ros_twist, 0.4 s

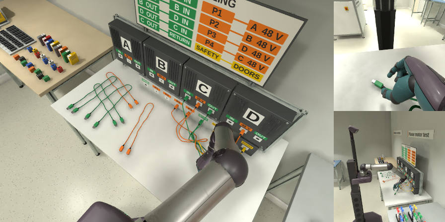R 487 -72 850, -27 -51 -82, -88 47 0, 17, tips 15 25 124, 15 69 125, 6 43 74, -10 40 66, -21 39 59. Base. Camera 160 -43 1760, 46 32 -83, 60 -80 3

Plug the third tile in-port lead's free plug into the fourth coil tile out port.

twist: {linear: {x: -0.033, y: -0.052, z: -0.085}, angular: {x: 0.00, y: 0.00, z: 0.02}}
gripper: {position: 0.017}
thumb: {thumb_x: 0.000, thumb_y: 0.000, thumb_z: 0.000}
index: {index_x: 0.000, index_y: 0.000, index_z: 0.000}
middle: {middle_x: 0.000, middle_y: 0.000, middle_z: 0.000}
ring: {ring_x: 0.000, ring_y: 0.000, ring_z: 0.000}
little: {little_x: 0.000, little_y: 0.000, little_z: 0.000}
cmd_vel: {linear: {x: 0.000, y: 0.000}, angular: {z: 0.000}}
